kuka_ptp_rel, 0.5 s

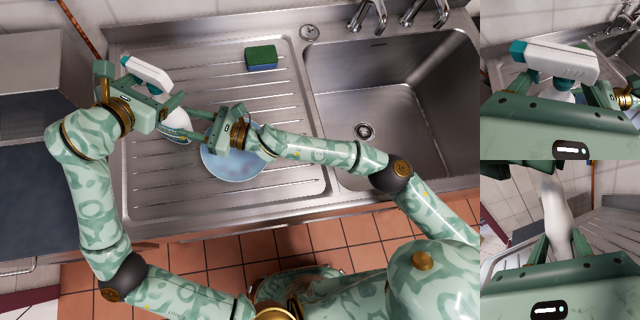R joints 116 -23 -86 50 -141 14 45, 632 364 988, 43 90 -8, 90 -43 -1, 47. L joints 113 65 -44 81 -107 91 -47, 667 401 1094, 73 -48 -48, -58 -81 -7, 88. Torso joints 97. Camera 317 295 1575, 32 -7 -94, -15 -99 2

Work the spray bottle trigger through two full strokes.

R: GRIP(40.0)
L: PTP_REL {A1 -0.30, A2 0.02, A3 0.07, A4 0.18, A5 0.08, A6 -0.30, A7 0.16}
L: GRIP(87.6)
